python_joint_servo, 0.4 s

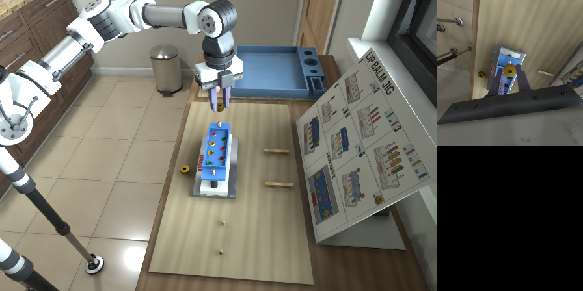R joints -37 108 81 92 72 98 -150, 750 -105 154, -1 0 -100, 100 4 -1, 25. Torso joints 603. Camera 509 -676 612, 27 66 -70, 92 -40 -3
arm.servo_j([-0.646, 1.878, 1.413, 1.610, 1.251, 1.712, -2.620])
arm.gripper.move(0.025)
torso.move(0.603)

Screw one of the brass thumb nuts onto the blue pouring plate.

arm.servo_j([-0.640, 1.858, 1.408, 1.627, 1.267, 1.712, -2.641])
arm.gripper.move(0.019)
torso.move(0.604)
